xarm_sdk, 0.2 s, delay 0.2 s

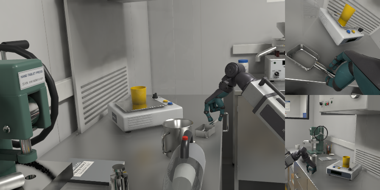R 148 -491 892, 6 22 -97, 40 -90 -18, 30, tips 15 25 122, 24 70 123, 6 70 123, -9 31 79, -18 32 70. Camera 1062 494 1315, -48 -85 -22, -86 50 -6
arm.set_servo_cartesian([147.6, -490.9, 892.3, -169.8, -7.8, 22.4])
arm.set_gripper_position(270)
arm.move_thumb(15.4, 25.2, 121.9)
arm.move_index(23.6, 70.1, 122.9)
arm.move_middle(6.4, 69.5, 122.6)
arm.move_ring(-8.6, 31.3, 78.6)
arm.move_little(-17.8, 32.1, 70.2)

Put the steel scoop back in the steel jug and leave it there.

arm.set_servo_cartesian([146.8, -491.5, 877.4, -169.7, -7.8, 22.4])
arm.move_thumb(15.4, 25.1, 122.0)
arm.move_index(23.6, 69.6, 123.0)
arm.move_middle(6.5, 69.8, 122.7)
arm.move_ring(-8.4, 31.4, 78.3)
arm.move_little(-17.4, 32.4, 70.8)
